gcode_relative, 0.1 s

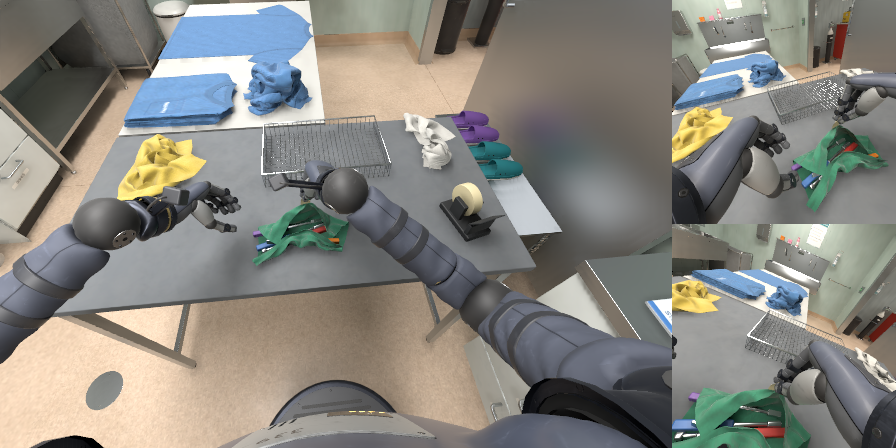R 562 18 947, 19 31 -93, 98 -4 19, 0, tips 15 42 125, 21 51 126, 5 49 126, -13 47 122, -28 49 110. L 499 172 967, 7 -50 -86, -100 0 -8, 35, tips 15 -22 124, 21 -72 125, 4 -72 125, -13 -72 122, -28 -74 109. Base. Head -6 54. Camera 123 -7 1438, 58 -6 -81, -10 -99 0

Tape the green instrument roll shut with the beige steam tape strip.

T1 G91 G1 X5.3 Y-0.8 Z-1.1 A0.4 B3.6 C0.6 S0.0
T2 G91 G1 X0.0 Y0.0 Z0.0 A0.0 B0.0 C0.0 S35.1
